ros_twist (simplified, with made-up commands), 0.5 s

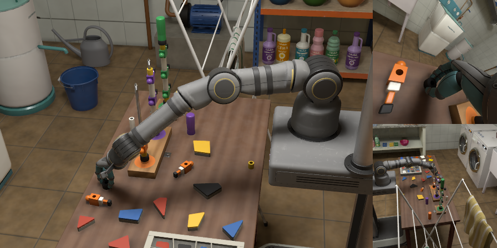R 664 136 18, 4 4 -100, 79 -61 0, 20, tips 13 23 104, 20 57 105, 5 56 105. Base. Camera 158 1237 1069, 18 -79 -58, -98 -19 -4

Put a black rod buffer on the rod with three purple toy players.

twist: {linear: {x: 0.003, y: -0.045, z: 0.181}, angular: {x: 0.00, y: 0.01, z: -0.16}}
gripper: {position: 0.005}
thumb: {thumb_x: 0.000, thumb_y: 0.003, thumb_z: -0.001}
index: {index_x: 0.001, index_y: -0.003, index_z: -0.001}
middle: {middle_x: 0.000, middle_y: -0.003, middle_z: -0.001}
cmd_vel: {linear: {x: 0.000, y: 0.000}, angular: {z: 0.000}}
